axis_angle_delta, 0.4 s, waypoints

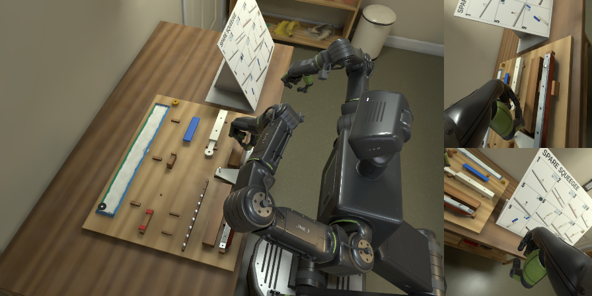R 257 -346 89, 0 1 -100, 98 -20 0, 7, tips 17 31 106, 18 63 108, 6 43 74, -10 40 66, -22 39 60. L 387 -58 74, 23 29 -93, -74 67 2, 0, tips 17 -35 106, 19 -54 108, 7 -44 67, -10 -41 59, -21 -40 54. Base. Camera 289 621 945, 13 -59 -79, -96 -27 4

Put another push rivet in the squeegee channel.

right position: 0.0 0.0 0.0; rotation: 0.98 -0.17 0.08 0.1; gripper: 0.8; thumb: 0.0 0.0 0.0; index: 0.0 0.0 0.0; middle: 0.0 0.0 0.0; ring: 0.0 0.0 0.0; little: 0.0 0.0 -0.1
left position: -2.6 -5.6 -1.1; rotation: 0.39 0.92 0.08 0.8; thumb: 0.1 -0.3 -0.1; index: 0.1 0.3 -0.1; middle: 0.0 0.0 0.0; ring: 0.0 0.0 0.0; little: 0.0 0.0 0.0
base: 0.0 0.0 0.0
